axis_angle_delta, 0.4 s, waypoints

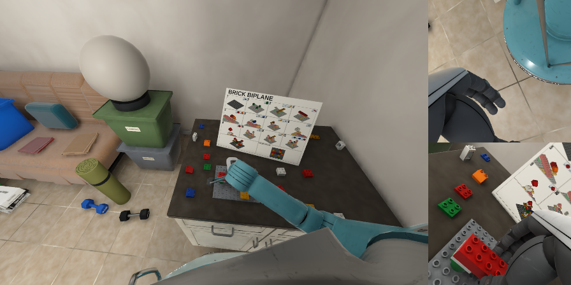R 391 -161 962, 2 0 -100, 94 -34 2, 28, tips 15 24 124, 20 67 125, 4 67 124. L -75 280 557, -69 6 -72, -73 -3 69, 52, tips 15 -13 124, 21 -80 125, 4 -80 125. Base. Head -14 47. Camera 108 -20 1499, 66 -17 -73, -25 -97 0

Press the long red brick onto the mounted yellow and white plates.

right position: -0.2 -0.9 2.0; rotation: 0.22 0.94 -0.28 0.1; gripper: 3.6; thumb: 0.0 -0.7 -0.1; index: 0.0 0.7 0.0; middle: 0.0 0.7 0.0
left position: 0.0 0.0 0.0; thumb: -0.1 0.0 0.0; index: 0.0 0.0 0.0; middle: 0.0 0.0 0.0
base: 0.0 0.0 0.0
